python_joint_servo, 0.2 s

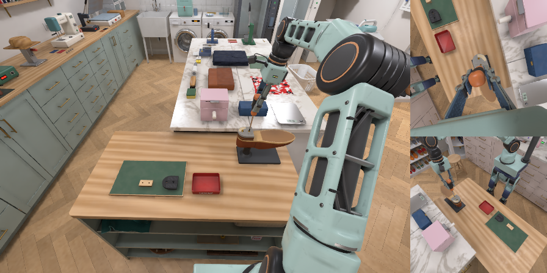R joints 26 44 29 60 -9 79 -89, 639 -68 338, 3 18 -98, 100 -6 2, 31. Torso joints 445. Base. Camera 1 136 765, 72 1 -69, 2 -100 0
arm.servo_j([0.454, 0.762, 0.511, 1.054, -0.164, 1.375, -1.558])
arm.gripper.move(0.031)
torso.move(0.445)
base.move(0.000, 0.000, 0.000)

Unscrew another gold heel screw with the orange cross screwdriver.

arm.servo_j([0.423, 0.869, 0.579, 0.888, -0.274, 1.534, -2.014])
arm.gripper.move(0.000)
